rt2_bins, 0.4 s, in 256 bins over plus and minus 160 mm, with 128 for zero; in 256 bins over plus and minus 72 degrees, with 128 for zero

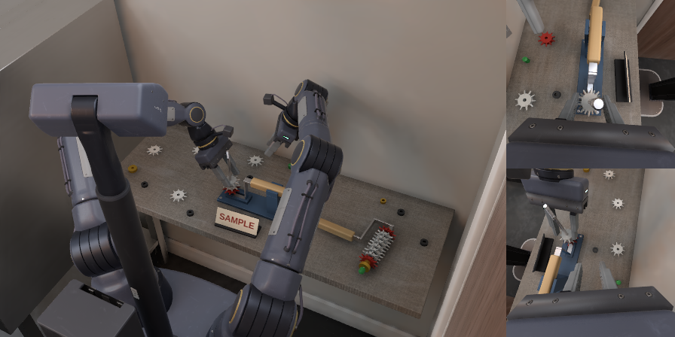R 605 48 155, -15 48 -87, 95 30 0, 31. L 510 132 88, -1 -50 -87, -100 1 1, 44. Base. Camera -430 -478 1192, 63 36 -69, 46 -89 -4

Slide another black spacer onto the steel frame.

0 126 171 94 128 128 130 172 133 171 151 138 127 103 153 128 128 128
